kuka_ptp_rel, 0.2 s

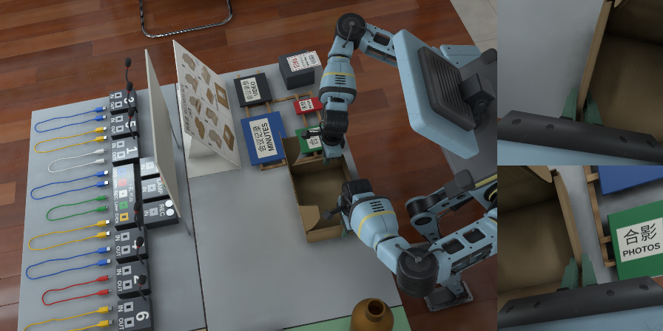R joints 140 42 -115 118 88 -71 76, 478 -185 834, 13 -2 -99, -2 -100 1, 9. L joints 127 22 -104 107 80 -82 86, 488 75 808, 17 9 -98, 1 -100 -9, 12. Torso joints 329. Base. Camera 773 824 2407, -2 -56 -83, -98 18 -10

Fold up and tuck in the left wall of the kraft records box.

R: PTP_REL {A1 0.05, A2 -0.08, A3 0.03, A4 0.09, A5 -0.01, A6 -0.06, A7 0.17}
R: GRIP(0.0)
L: PTP_REL {A1 0.31, A2 1.27, A3 0.44, A4 0.29, A5 1.31, A6 -0.50, A7 -1.24}
L: GRIP(22.4)
